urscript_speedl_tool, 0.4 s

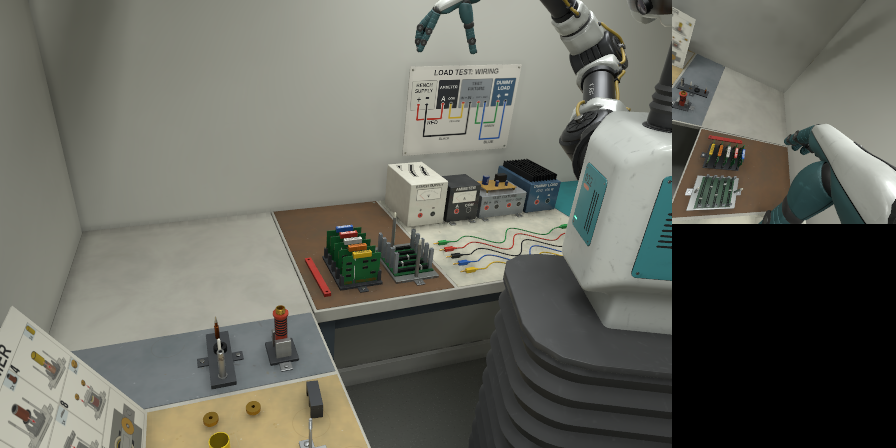R 254 131 1167, 0 100 0, -99 0 13, 96, tips 15 -12 123, 21 106 124, 4 106 125, -13 107 122, -28 104 102. Base. Camera 705, 1 45 89, 100 -3 0

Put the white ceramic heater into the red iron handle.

speedl(in_tool([0.001, -0.001, 0.002, 0.00, 0.00, 0.00]), a=5)
rq_move(0)
set_thumb([0.000, 0.000, 0.000])
set_index([0.000, 0.000, 0.000])
set_middle([0.000, 0.000, 0.000])
set_ring([0.000, 0.000, 0.000])
set_little([0.000, 0.000, 0.000])
set_base([-0.009, 0.024, 0.329])
